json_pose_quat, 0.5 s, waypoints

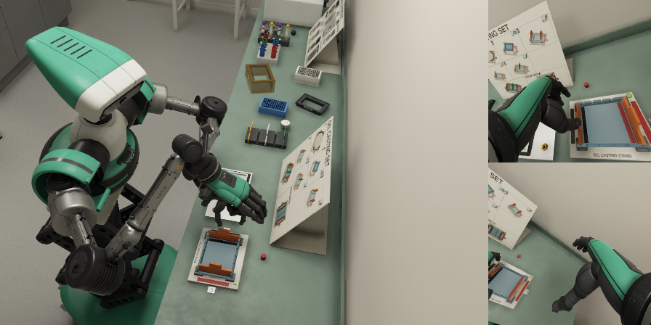R 485 -232 1202, 0 0 -100, 100 0 0, 96, tips 15 -24 116, 21 118 117, 4 119 118, -13 119 114, -28 115 94. L 458 -58 920, 8 -25 -96, -96 -29 -1, 34, tips 15 -13 124, 14 -81 126, 6 -43 74, -10 -40 66, -21 -39 59. Base. Camera 573 -909 2031, -7 71 -70, 98 16 6
{"right": {"position": [0.485, -0.232, 1.202], "rotation": [0.000, 0.707, 0.707, 0.001], "gripper": 0.096, "thumb": [0.015, -0.024, 0.116], "index": [0.021, 0.118, 0.117], "middle": [0.004, 0.119, 0.118], "ring": [-0.013, 0.119, 0.114], "little": [-0.028, 0.115, 0.094]}, "left": {"position": [0.458, -0.058, 0.920], "rotation": [0.078, 0.797, -0.590, 0.109], "gripper": 0.034, "thumb": [0.015, -0.013, 0.124], "index": [0.014, -0.081, 0.126], "middle": [0.006, -0.043, 0.074], "ring": [-0.010, -0.040, 0.066], "little": [-0.021, -0.039, 0.059]}, "base": [0.000, 0.000, 0.000]}

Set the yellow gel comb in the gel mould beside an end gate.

{"right": {"index": [0.021, 0.119, 0.116], "ring": [-0.013, 0.120, 0.114]}, "left": {"position": [0.480, 0.134, 0.919], "rotation": [0.051, 0.915, -0.380, 0.123], "gripper": 0.035, "thumb": [0.014, -0.012, 0.124], "ring": [-0.010, -0.040, 0.065], "little": [-0.021, -0.040, 0.059]}}
